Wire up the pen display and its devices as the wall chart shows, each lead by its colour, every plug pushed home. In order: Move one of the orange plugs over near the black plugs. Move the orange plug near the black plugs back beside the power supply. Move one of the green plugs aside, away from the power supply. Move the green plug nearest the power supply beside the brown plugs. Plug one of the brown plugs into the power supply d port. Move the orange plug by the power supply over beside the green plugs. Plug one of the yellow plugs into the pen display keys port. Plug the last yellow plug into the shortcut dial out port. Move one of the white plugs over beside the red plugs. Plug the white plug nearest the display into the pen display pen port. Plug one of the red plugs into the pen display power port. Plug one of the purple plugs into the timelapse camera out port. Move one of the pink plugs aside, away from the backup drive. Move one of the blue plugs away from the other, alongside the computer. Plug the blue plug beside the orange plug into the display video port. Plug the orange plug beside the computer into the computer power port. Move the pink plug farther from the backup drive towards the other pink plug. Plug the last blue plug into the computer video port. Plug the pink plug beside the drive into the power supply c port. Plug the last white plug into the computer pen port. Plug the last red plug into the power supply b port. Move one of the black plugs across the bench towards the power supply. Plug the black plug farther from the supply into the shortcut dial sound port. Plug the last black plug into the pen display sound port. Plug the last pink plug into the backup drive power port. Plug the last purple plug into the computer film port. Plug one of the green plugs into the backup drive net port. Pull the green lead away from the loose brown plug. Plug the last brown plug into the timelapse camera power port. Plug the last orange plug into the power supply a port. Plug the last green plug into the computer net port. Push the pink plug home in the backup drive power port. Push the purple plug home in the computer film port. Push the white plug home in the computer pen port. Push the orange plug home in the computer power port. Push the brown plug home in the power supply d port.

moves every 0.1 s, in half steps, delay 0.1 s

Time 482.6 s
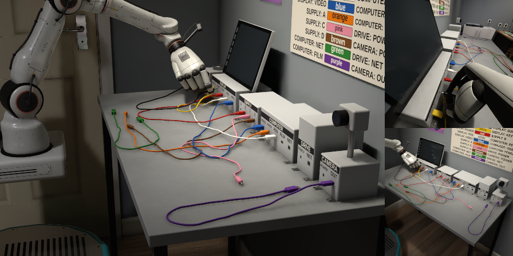C518 R515626734547587511516504401000t523554654i526579657m509564589r485561579l469560572e393538706

Rt503515493i503483490
Rt504518491i503480488
R505498502t504520490i504479487
R506500503t505520490
hold
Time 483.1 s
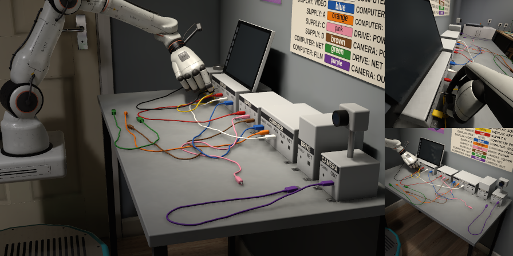C518 R515626734547587511516504401000t522555653i527579657m509564589r485561579l469560572e394538706

hold
hold
R500498500
R495498498
R496500497
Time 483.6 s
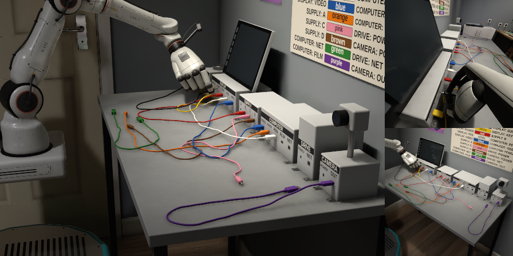C518 R515626734548587511516504401000t523555653i526579657m509564589r485561579l469560572e393537706

R497502495t504518491i504480488
Rt503514494i503484491m500501499r500501499
Rt502510496i502488494m500501498r500501498l500500499
Rt502509496i501489494m500501499r500501499
hold
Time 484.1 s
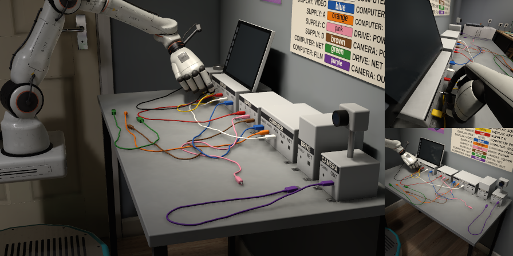C518 R515626734547587511517504401000t523554654i527579658m509565588r486562578l468560571e393537705

Rm500499501r500500501l501500501
hold
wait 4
R498498501
hold
hold
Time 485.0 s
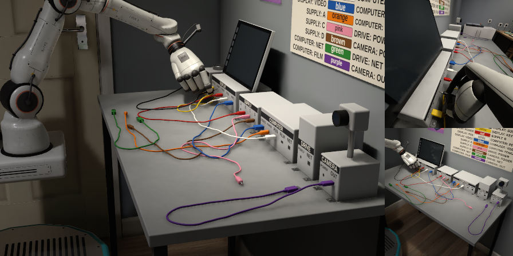C518 R515626734547587511517504401000t524554654i526579658m509564588r486562579l468560572e393537706

hold
R498496496
R498494496
hold
hold
hold
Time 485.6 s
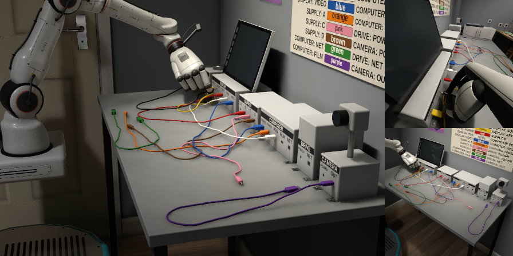C518 R515626734547587511517504401000t524554654i526579658m509564588r486562579l468560572e393537705

R503498501
R507498501
hold
Rt503512495i503487493
Rt503514494i503485492
Rt504516492i504483490
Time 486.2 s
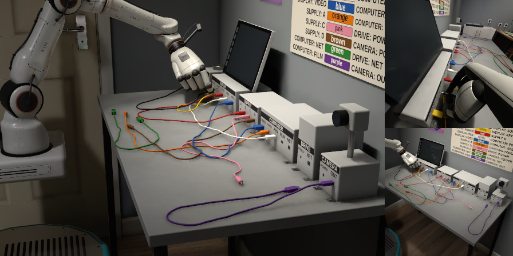C518 R515626734547587511516504401000t523554654i526579657m509564588r486562579l468560572e393538706

Rt504517491i503481488
R503498501t505519490i505479487
Rt505520490
R497498499
R492498498
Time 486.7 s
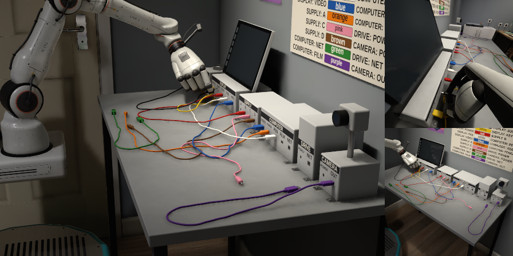C518 R515626734547587511516504401000t522555654i526578657m509564588r486562579l468560572e393538706

R493496499
Rt504516492i504483490m500501500r500500499
Rt504511495i503487493m500501498r499501498l500500499
Rt503509496i502489494m500501499r499500499
Rl501500500
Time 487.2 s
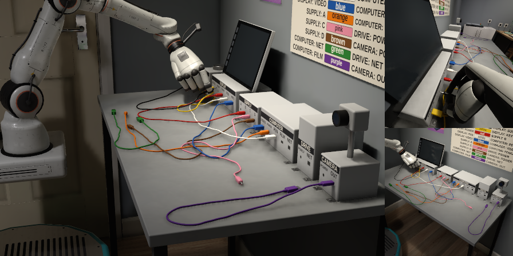C518 R514626734547587511517504401000t523554654i526579657m509565587r485562578l468560571e393537705

Rm500499501
hold
hold
R504496500
R507496501
Rm500500501r500500501l501500501
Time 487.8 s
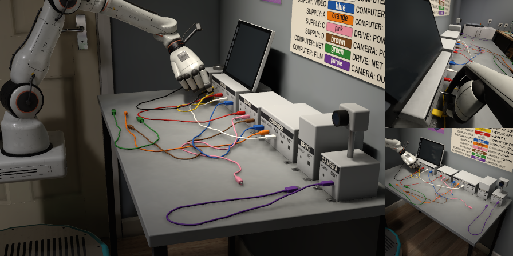C518 R515626734547587511516504401000t523554654i526579657m509564588r485562578l468560571e393538706

Rt504512495i503487493
Rt504514493i503485491
Rt504517492i503483490
Rt505519490i504481488
R503498501t505520489i502479486
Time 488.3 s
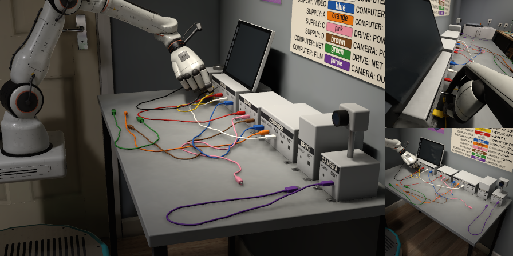C518 R515626734548587511516504401000t523555654i532578657m509564589r485562580l469560572e393538706

R504500500t505521489i498480487
hold
hold
R496498497
R491498496
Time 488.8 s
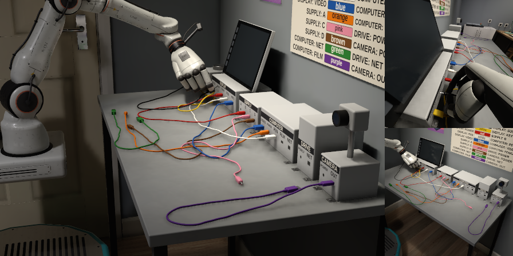C518 R515625734548587511517504401000t521555654i527578657m509564589r485562580l469560572e393538706

R493500495
R497500495t505517491i503482489m500500499r500500499
Rt505513494i502486492m500501498r500501498l500500499
Rt504509496i502489494
Rm500501500r500500499
